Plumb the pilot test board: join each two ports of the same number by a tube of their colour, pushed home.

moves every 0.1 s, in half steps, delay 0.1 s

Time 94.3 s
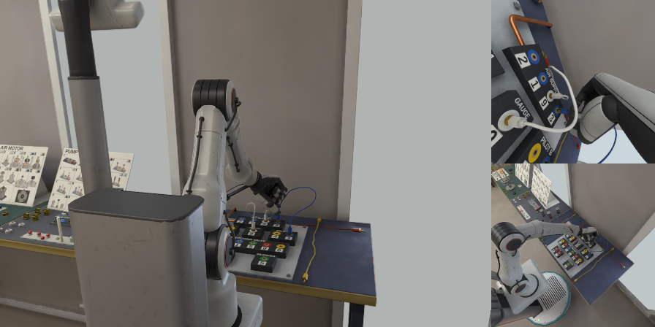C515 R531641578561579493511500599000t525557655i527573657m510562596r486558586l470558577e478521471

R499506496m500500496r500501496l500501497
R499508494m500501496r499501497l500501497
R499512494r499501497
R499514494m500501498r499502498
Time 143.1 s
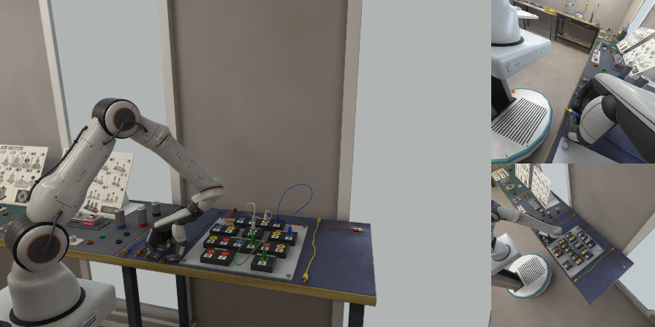C515 R426660522487595471404495527004t524548655i526585657m509562605r486557594l470555584e412533485

Rt500502500i500495500
Rt500503500i501494500
Rt500499500i500499499
Rt500503498i501496497m500500499r500500499l500500499
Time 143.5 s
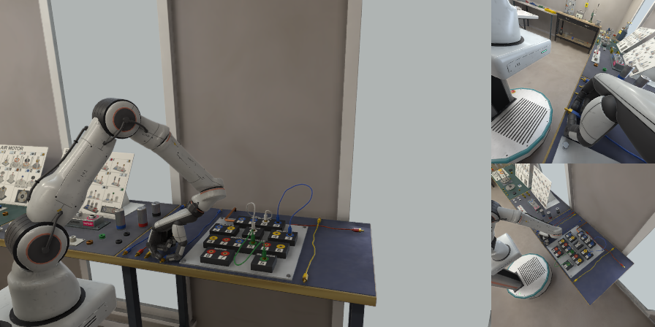C515 R426660522487595470404495527000t525549655i526580658m509562605r486557594l470555584e412533485

Rt500505498i501495497m500500498r500501498l500501498
Rm500500497r500501497
hold
Ri500497499l501500499
hold
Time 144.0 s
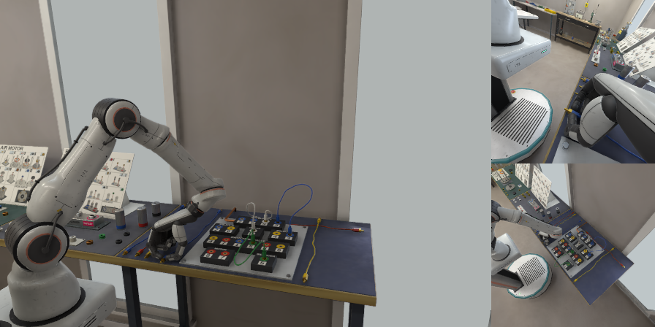C515 R426660522487595470404495527000t524550654i526579656m509562602r486558591l470556582e412533485

hold
R503486503502502500500m500500499
R508470508507504496500r500500499
R517464512516510490500i501496499l500500499
R524470513523514484500t501504498m500500498r499500498l500500498
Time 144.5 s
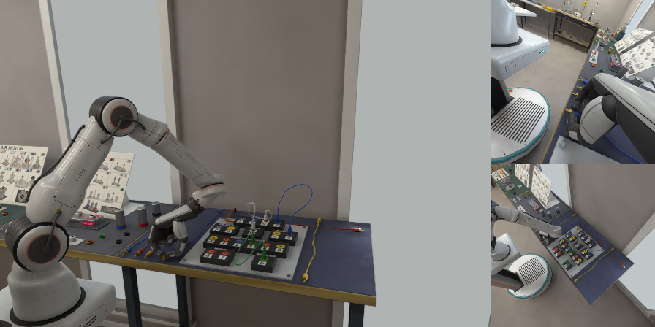C515 R427656524488596474404496529000t524551654i526579656m509562601r486558590l470556582e411531484

R530478514526516481500t501505498i501495498m500500496r499501497l500501497
R531486511528518479500t501506498i501494497m500500496r500501496l500501497
R531488511527518477500t501507498m500501496l500501497
R531488509529516477500t501508497i501493497r500501497
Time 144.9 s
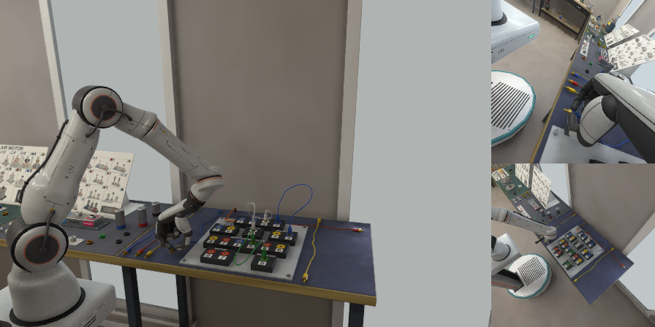C515 R435653528500600494409502541000t525551654i526578657m509562597r486558587l469557578e405524474

R529486512529516477500i501492496
R531484511527518477500t501509496
R531482511528518479500i501491495
R532480513528518479500t502510495i502490495
